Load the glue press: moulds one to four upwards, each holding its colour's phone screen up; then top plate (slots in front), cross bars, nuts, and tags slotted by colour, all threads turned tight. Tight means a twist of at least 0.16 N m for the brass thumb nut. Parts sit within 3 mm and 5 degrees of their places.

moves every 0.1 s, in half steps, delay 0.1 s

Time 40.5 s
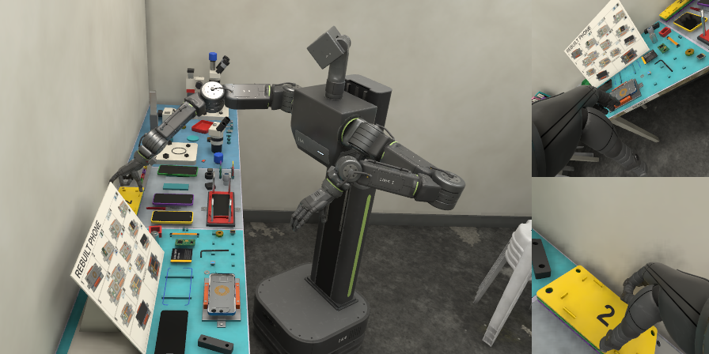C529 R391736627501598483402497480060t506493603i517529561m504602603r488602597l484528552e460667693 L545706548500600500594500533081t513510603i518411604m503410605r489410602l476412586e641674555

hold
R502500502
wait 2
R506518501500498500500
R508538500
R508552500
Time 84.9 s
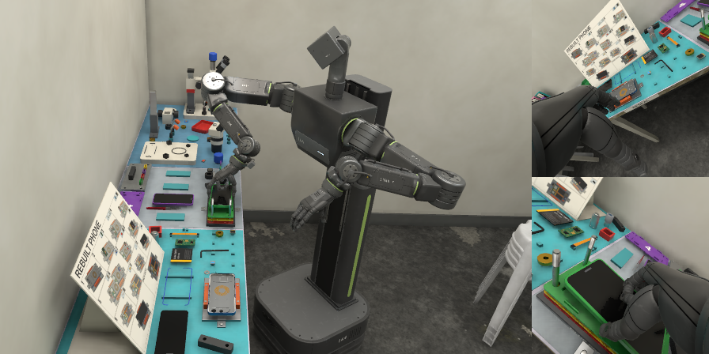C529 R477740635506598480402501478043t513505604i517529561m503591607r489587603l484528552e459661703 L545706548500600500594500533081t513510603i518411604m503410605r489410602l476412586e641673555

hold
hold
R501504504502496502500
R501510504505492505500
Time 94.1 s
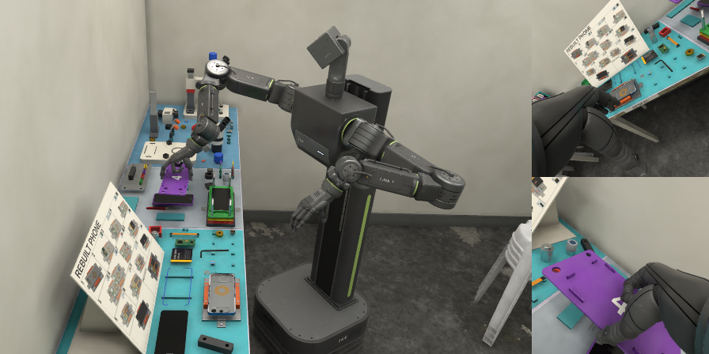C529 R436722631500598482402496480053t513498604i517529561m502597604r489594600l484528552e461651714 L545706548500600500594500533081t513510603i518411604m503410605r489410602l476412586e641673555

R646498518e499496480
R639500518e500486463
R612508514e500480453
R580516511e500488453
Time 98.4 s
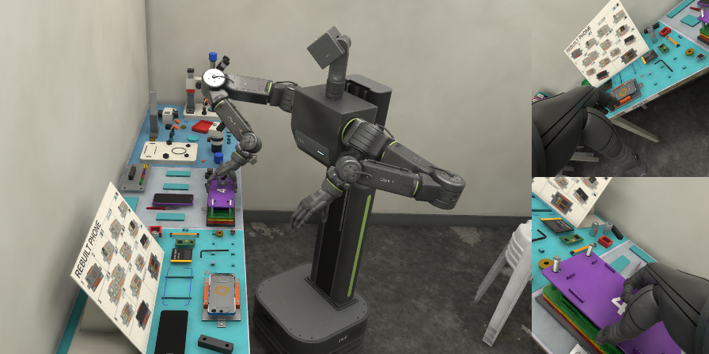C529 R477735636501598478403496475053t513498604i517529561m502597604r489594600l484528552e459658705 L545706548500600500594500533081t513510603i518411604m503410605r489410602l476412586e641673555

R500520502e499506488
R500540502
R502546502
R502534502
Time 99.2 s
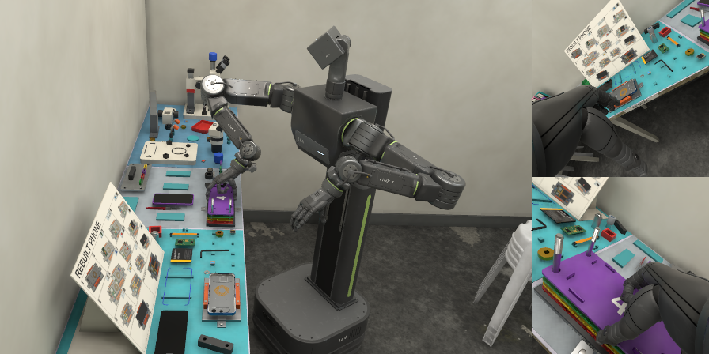C529 R477744636501598479403496475053t513498604i517529561m502597604r489594600l484528552e459663702 L545706548500600500594500533081t513510603i518411604m503410605r489410602l476412586e641674555

hold
Rt496501501m500505499r499508497
Rt496503501m500506498
Rm500507497r498507497
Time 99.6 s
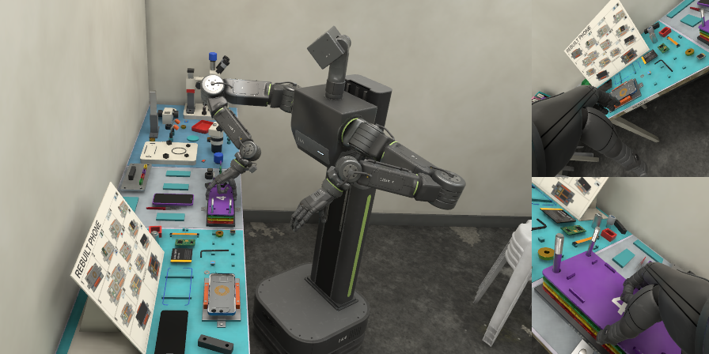C529 R477743636501598478403496475055t512497605i517529561m502600604r489598599l484528552e459663702 L545706548500600500594500533081t513510603i518411604m503410605r489410602l476412586e641674555

Rt497503501m500502499r499504498
Rm500498501r500500499
Rt498500500r501499500
Rt498493497m500497501
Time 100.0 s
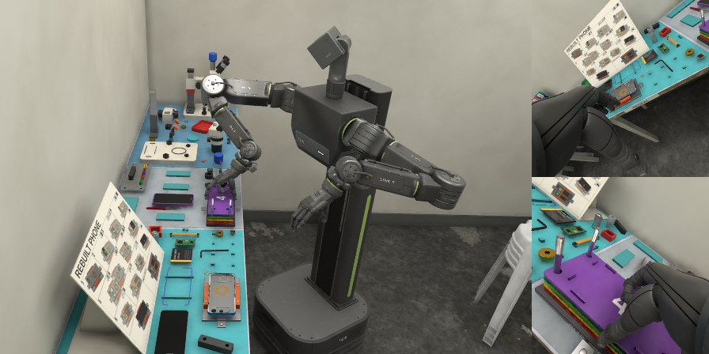C529 R477743636501598478403496475057t510496605i517529561m502602603r488602597l484528552e459663702 L545706548500600500594500533081t513510603i518411604m503410605r489410602l476412586e641673555

Rt498489496
Rt498489496
Rt499500500
Rt500505502m501501500
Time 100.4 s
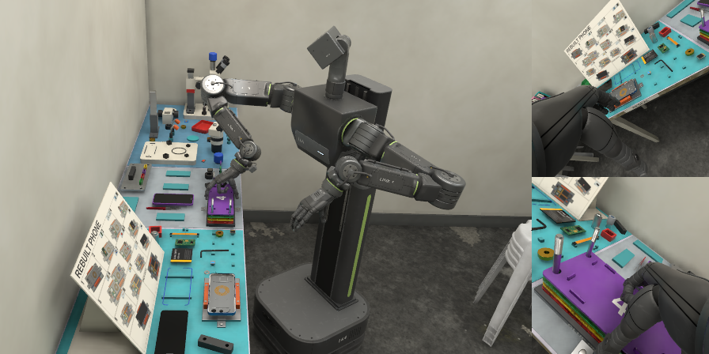C529 R477743636501598479403496475066t508486601i517529561m502600603r488602597l484528552e459663702 L545706548500600500594500533081t513510603i518411604m503410605r489410602l476412586e641674555

hold
Rt500504501
R500496502
R500474502
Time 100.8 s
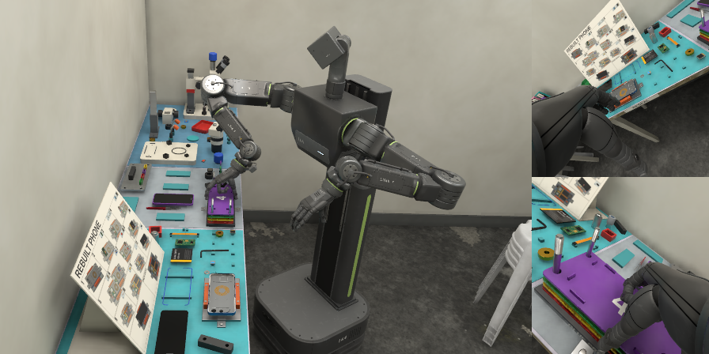C529 R477743636501598479403496475060t508493604i517529561m503601603r488602597l484528552e459663702 L545706548500600500594500533081t513510603i518411604m503410605r489410602l476412586e641674555

R498444502500498500500e504456516
R493406506500492500500e508432545
R483384508500482500500e518414570
R462384513502464498500e526434623
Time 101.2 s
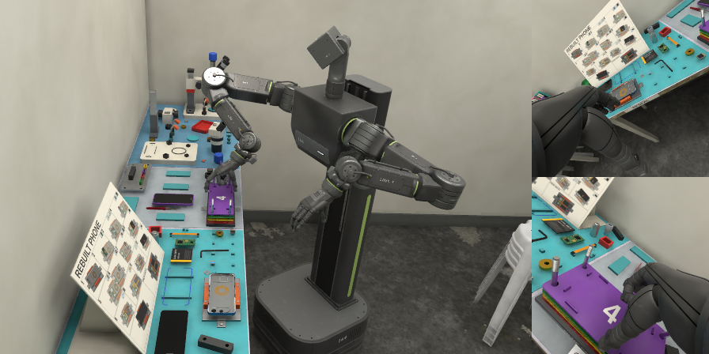C529 R476732636502598479404496472060t508493604i517529561m503601603r488602597l484528552e460656705 L545706548500600500594500533081t513510603i518411604m503410605r489410602l476412586e641673555

R442404517502446498500e534476652
R427438521502432498500e537524654
R419466522500426498500e536544623
R415488523500424498500e529540584
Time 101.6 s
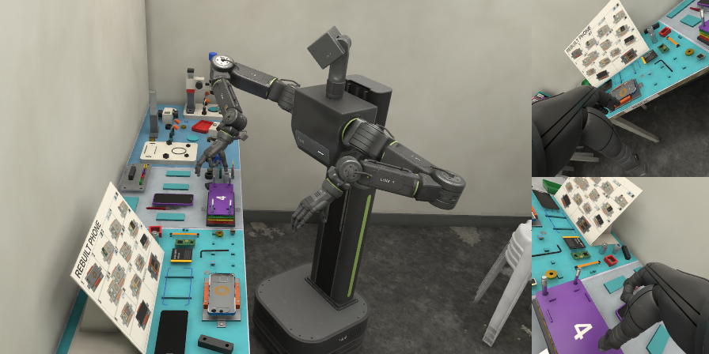C529 R468718638509598482415498447060t508493604i517529561m503601603r488602597l484528552e465650728 L545706548500600500594500533081t513510603i518411604m503410605r489410602l476412586e641674555

R415496521500424498500e518536551
R417498521500426500500 Le496504499
R419498520500426500500
R420500520500424500500
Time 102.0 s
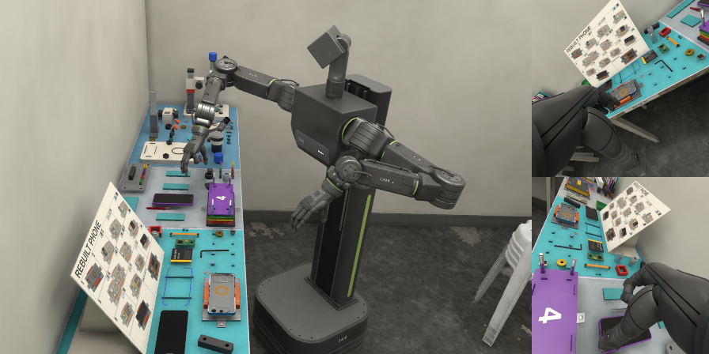C529 R451716643519598490452500412060t508493604i517529561m503601603r488602597l484528552e469656740 L545706548500600500594500533081t513510603i518411604m503410605r489410602l476412586e641673555

R422502518500422500500
R424522517500422500500
R428546516500426500500
R442582515500442500500e472546420
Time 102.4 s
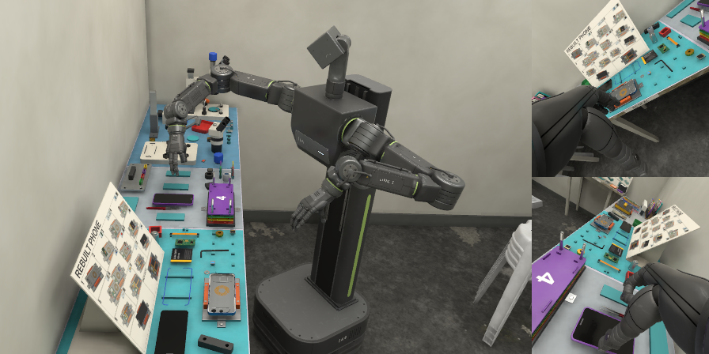C529 R437719647522598500497501400060t508493604i517529561m503601603r488602597l484528552e465661733 L545706548500600500594500533081t513510603i518411604m503410605r489410602l476412586e641674555

R459606511498458502500e480552429
R479604507
R493582504501490504500
R498548502
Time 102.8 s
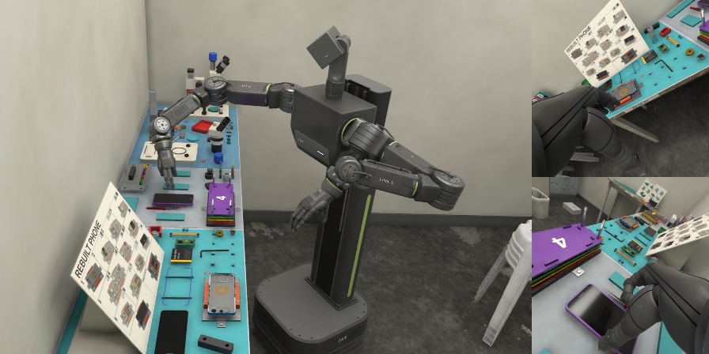C529 R430734648521598505521500402060t508493604i517529561m503601603r488602597l484528552e461670721 L545706548500600500594500533081t513510603i518411604m503410605r489410602l476412586e641674555

R501522504
hold
R502500502500500500500
hold
hold
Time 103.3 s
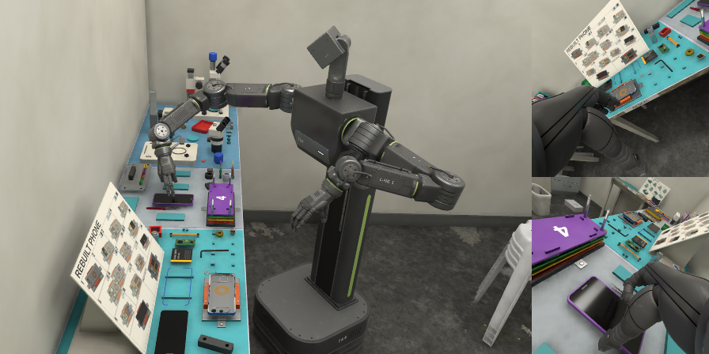C529 R430740649521598506522501402060t508493604i517529561m503601603r488602597l484528552e461673719 L545706548500600500594500533081t513510603i518411604m503410605r489410602l476412586e641674555

R502518500
R503536497
R503550497
R503548497
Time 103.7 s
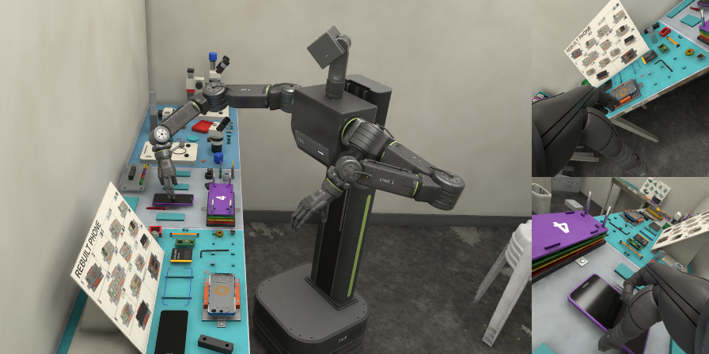C529 R430744648521598506522501402060t508493604i517529561m503601603r488602597l484528552e461675718 L545706548500600500594500533081t513510603i518411604m503410605r489410602l476412586e641674555

R502542500
R502534502
R502522502
hold
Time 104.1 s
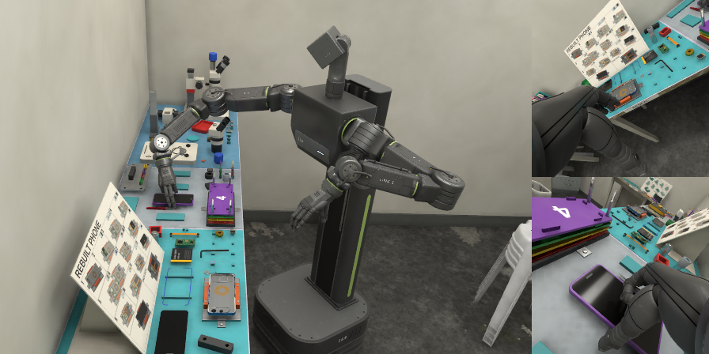C529 R430751648521598506522501402060t508493604i517529561m503601603r488602597l484528552e461679715 L545706548500600500594500533081t513510603i518411604m503410605r489410602l476412586e641674555

hold
hold
Rt502507501m500495502r500495503
Rt503514502m500492503r500492503
Rm500492503r500492503
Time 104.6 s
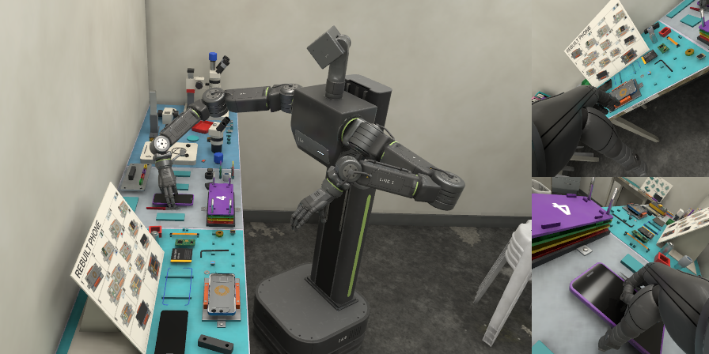C529 R430753648521598506522501402058t508495604i517529561m503600604r488600598l484528552e461680715 L545706548500600500594500533081t513510603i518411604m503410605r489410602l476412586e641674555

Rt502511501m500492502r501492503
Rt501509500m500492502r501492502
Rt501508499m500492501r501493502
Rt501508498m500492501r500494501
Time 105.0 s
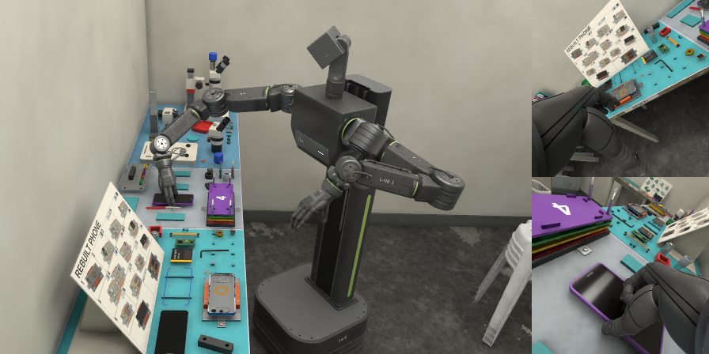C529 R430752648521598506522501402040t511508606i517529561m503592606r489591601l484528552e461680715 L545706548500600500594500533081t513510603i518411604m503410605r489410602l476412586e641674555

Rt502510498r500492502
Rt502514498
Rt502519497m500493501
hold
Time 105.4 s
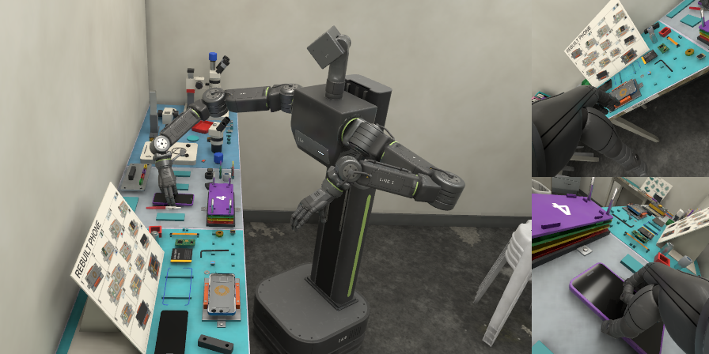C529 R430752648521598505522501402038t513509604i517529561m503590607r489587602l484528552e461680715 L545706548500600500594500533081t513510603i518411604m503410605r489410602l476412586e641674555

Rt499518497
hold
hold
hold
R500470502e497480505
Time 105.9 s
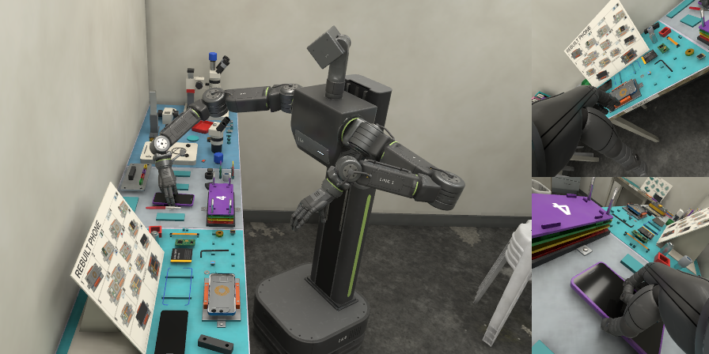C529 R430753648521598505522501402037t514511604i517529561m503591606r488588602l484528552e461680715 L545706548500600500594500533081t513510603i518411604m503410605r489410602l476412586e641674555

R502440502e497462515
R506400501500506500500e499442533
R514374499500512500500e504434546
R532366495500528500500e511430565
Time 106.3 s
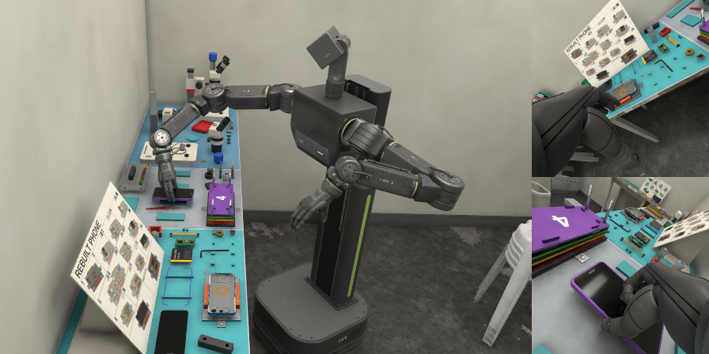C529 R430744648521598505521501402037t514511604i517529561m502591606r488588602l484528552e461674718 L545706548500600500594500533081t513510603i518411604m503410605r489410602l476412586e641675555

R549372491500544500500e521432573
R567404487500560500500e527436576
R577438485500570498500
R582470483498576498500
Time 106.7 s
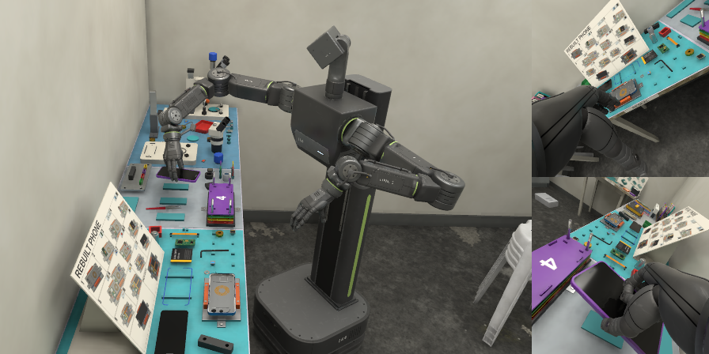C529 R437723646520598501497502400037t514511604i517529561m502591606r488588602l484528552e464662731 L545706549500600500594500533081t513510603i518411604m503410605r489410602l476412586e641675555

R586488483498576498500e521474536
R588496482497576497500e511490520
R586496481497576497500e500500502
R583496479498576498500e489500478
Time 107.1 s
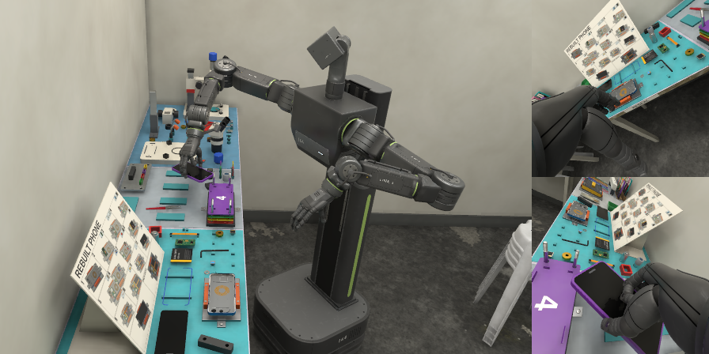C529 R452719643519598492453502412037t514511604i517529561m502591606r488588602l484528552e468656738 L545706548500600500594500533081t513510603i518411604m503410605r489410602l476412586e641675555

R581498480498576500500e479498453
R583500479498578500500e470496421
R581508480498576500500e465492391
R574542481498568500500e465502371
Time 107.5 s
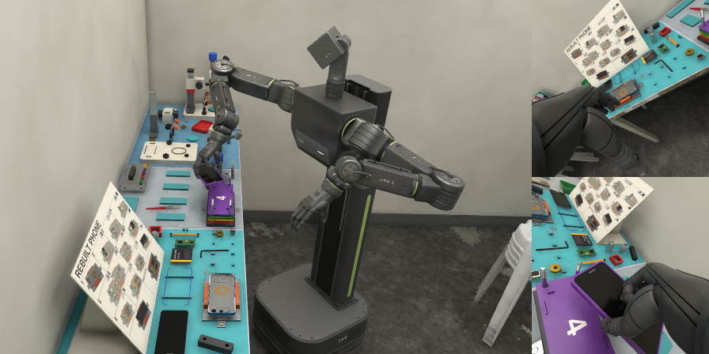C529 R465719640514598485422502438037t514511604i517529561m502591606r488588602l484528552e465656732 L545706549500600500594500533081t513510603i518411604m503410605r489410602l476412586e641674555

R560576484498556500500e474510356
R539588491498536500500e484522385
R518576498500518500500
R507548503500506500500
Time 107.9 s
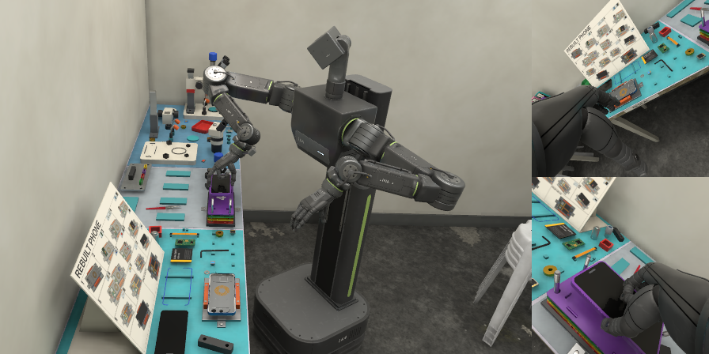C529 R477730635506598479403501475037t514511604i517529561m502591606r488588602l484528552e460657709 L545706548500600500594500533081t513510603i518411604m503410605r489410602l476412586e641674555

hold
R501504504
hold
hold
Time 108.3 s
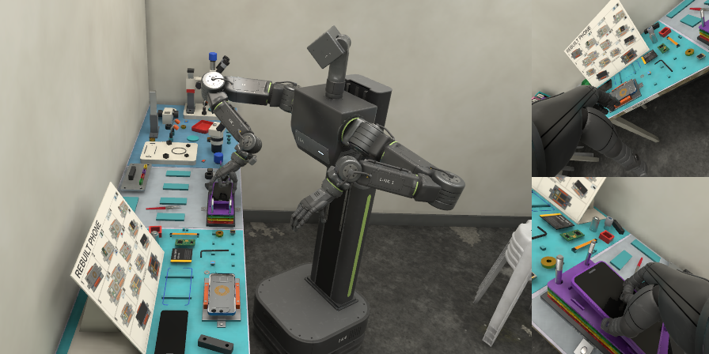C529 R478736636506598479403501478037t514511604i517529561m502591606r488588602l484528552e459661705 L545706548500600500594500533081t513510603i518411604m503410605r489410602l476412586e641674555

hold
R500498502500502500500
R498498502
hold
hold
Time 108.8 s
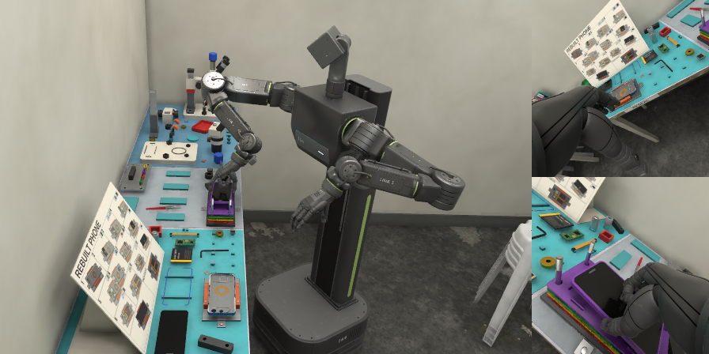C529 R478736635506598479402501478037t514511604i517529561m502591606r488588602l484528552e459661705 L545706548500600500594500533081t513510603i518411604m503410605r489410602l476412586e641674555

hold
R501504504503494505500
R501510504506488507500
R501516504506488509500
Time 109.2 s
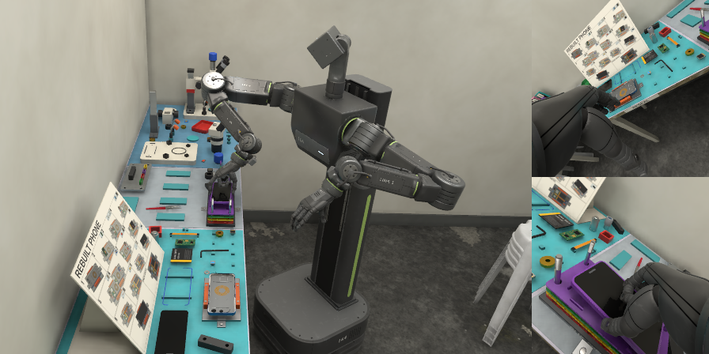C529 R478737636505598481403500477037t514511604i517529561m502591606r488588602l484528552e459661705 L545706548500600500594500533081t513510603i518411604m503410605r489410602l476412586e641674555

R501516504503492505500
R501516504501496504500
R501514504
hold
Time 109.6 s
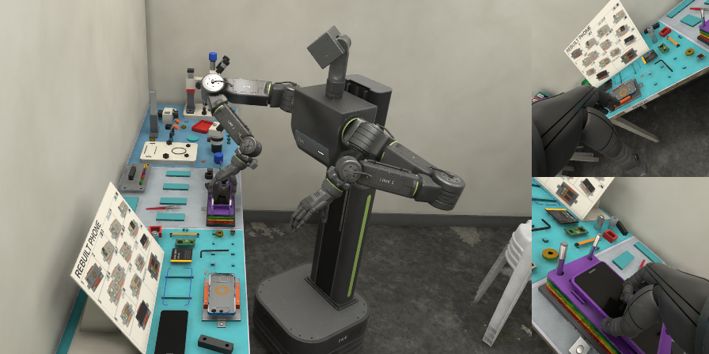C529 R478740636502598483404497472037t514511604i517529561m502591606r488588602l484528552e459663704 L545706548500600500594500533081t513510603i518411604m503410605r489410602l476412586e641674555

hold
R500500502
hold
hold
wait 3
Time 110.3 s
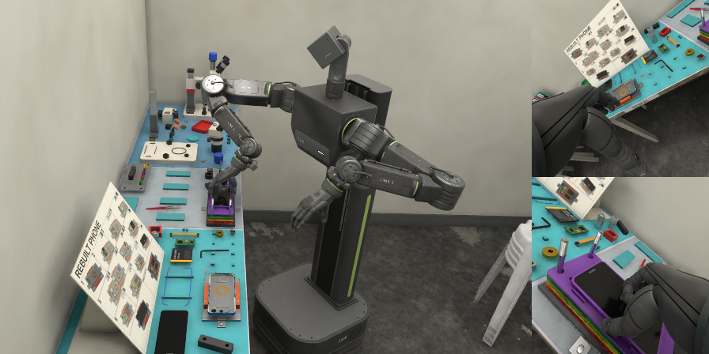C529 R478741636502598483404497472037t514511604i517529561m502591606r488588602l484528552e459664704 L545706548500600500594500533081t513510603i518411604m503410605r489410602l476412586e641674555

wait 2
Rt496491500m500508498r499508497
Rt495491501
Rt495490500m500508497r498508497
R500500502t497491500m500506498r499507497
Rt498493500m501503499r500505498
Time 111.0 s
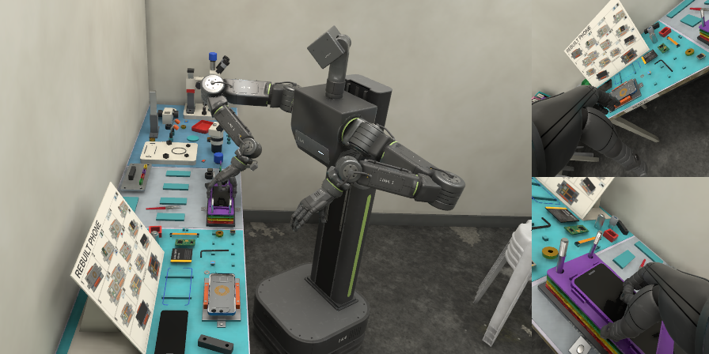C529 R478741636502598483404497472047t510504605i517529561m502598605r487595600l484528552e459664704 L545706548500600500594500533081t513510603i518411604m503410605r489410602l476412586e641674555

Rm501501500r501503499
Rt499495499m501499500r501502500
hold
Rt499498499r501501500
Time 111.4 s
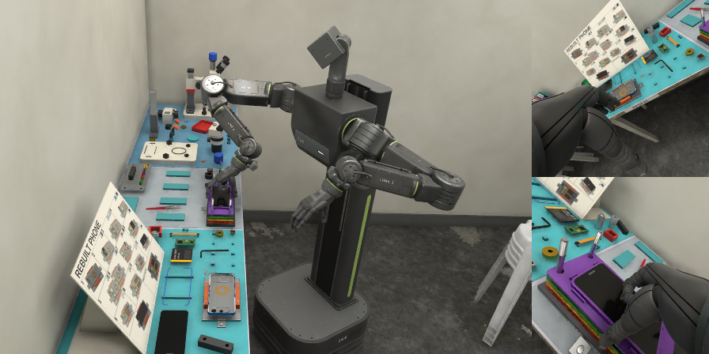C529 R478741636502598483404497472058t508495604i517529561m503601604r487601598l484528552e459664704 L545706548500600500594500533081t513510603i518411604m503410605r489410602l476412586e641674555

hold
hold
hold
R501472504t505504501i500499512m500486502r501486504l500500512e501478506
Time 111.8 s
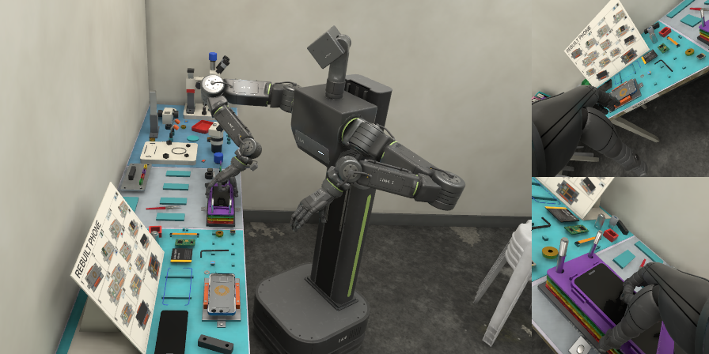C529 R478741636502598483404497472059t507493604i517529561m503601603r488602598l484528552e459664704 L545706548500600500594500533081t513510603i518411604m503410605r489410602l476412586e641674555

R494446508t505510501i500513537m500481502r501480504l496517534e503458522
R458440524502502500500t504513501i501530542m500480501r501480503l492533536e507450560
R419454541504502499500t502511500m500488500r500486501e513458595
R386474557506504499500t501510500m500489500r500487500
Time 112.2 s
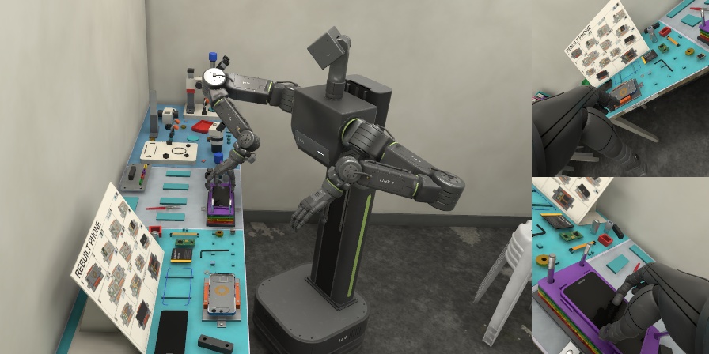C529 R474733638502599484404498472047t512504605i517548601m503580605r489581602l479550589e460658708 L545706548500600500594500533081t513510603i518411604m503410605r489410602l476412586e641675555

R371488564506504501500t500511500m500488500r500488500l499505501e525506617
R367496567508506500500t500512500m500488500r500488500e527528611
R367498567508506500500t500506500m500488500r500488500e529538592
R368500569508506500500t500505500m500495500r500495500e527532572 Le498498498
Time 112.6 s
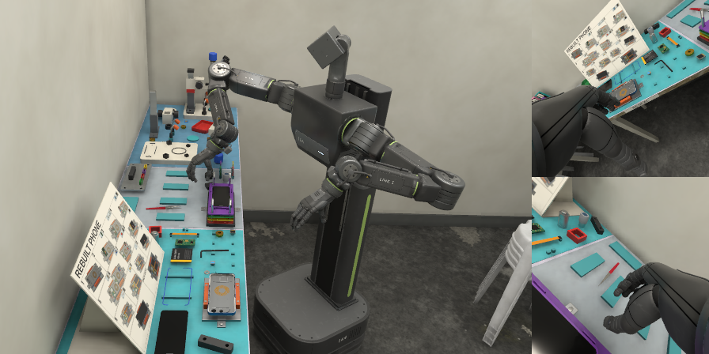C529 R451731649503599488403500475033t512517605i518558605m503566605r489566602l477561592e464657728 L545706548500600500594500533081t513510603i518411604m503410605r489410602l476412586e641674555

R367498567506504501500m500495500r500496500
R367498567506504501500t500504499i500498500m500499500r500498500
R367498567506504501500t501509498i500496499m500498499
R367498567508506500500t500499500i500501500m500498500
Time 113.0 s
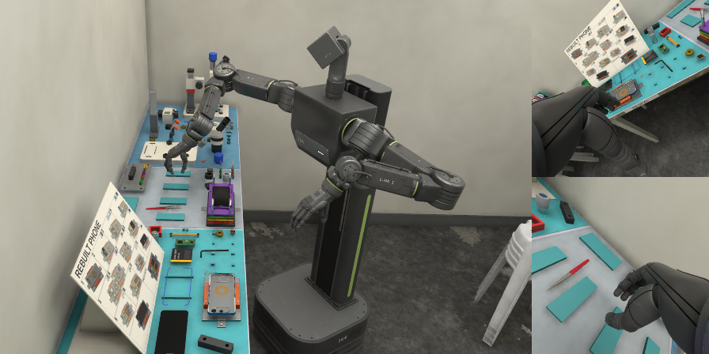C529 R427731661504600492403502477025t513521604i518557605m504561605r489560602l477561592e468661739 L545706548500600500594500533081t513510603i518411604m503410605r489410602l476412586e641674555

R367498565508506500500t500497500i500502500e492492483
R369498564508506500500
R369500563507504503500
R371506562507504503500
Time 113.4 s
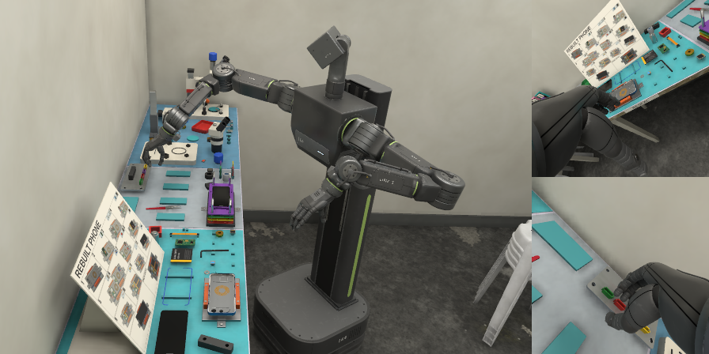C529 R407731672505600496402504480026t513520604i518558605m504559605r489559602l477561592e468661738 L545706549500600500594500533081t513510603i518411604m503410605r489410602l476412586e641674555

R380516558507504503500
R415536542506504501500
R454548523
R483540506
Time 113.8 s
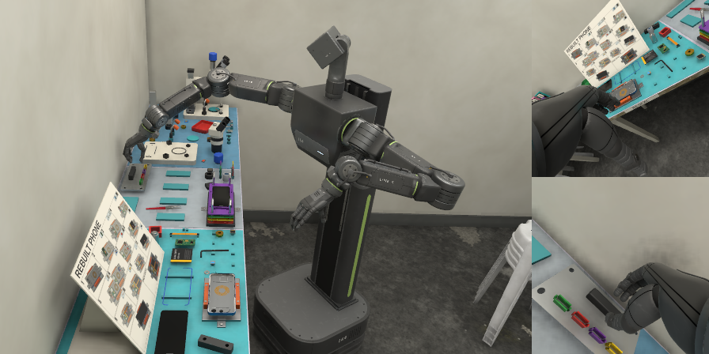C529 R385734683505600499402504482026t513520604i518558605m504559605r489559602l477561592e464664730 L545706549500600500594500533081t513510603i518411604m503410605r489410602l476412586e641674555

hold
hold
hold
hold
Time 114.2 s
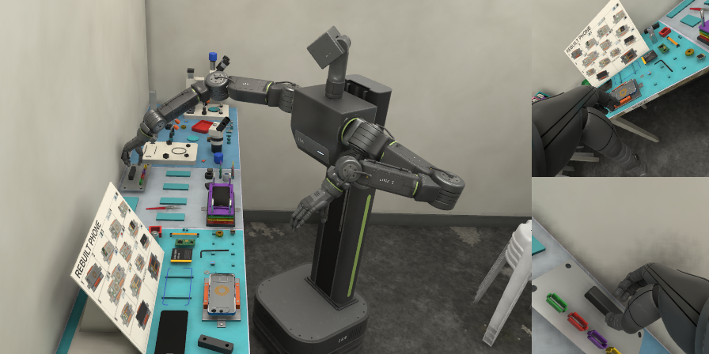C529 R383739684504600500402504483026t513520604i518558605m504559605r489559602l477561592e463667727 L545706549500600500594500533081t513510603i518411604m503410605r489410602l476412586e641674555

hold
hold
R504498499
hold
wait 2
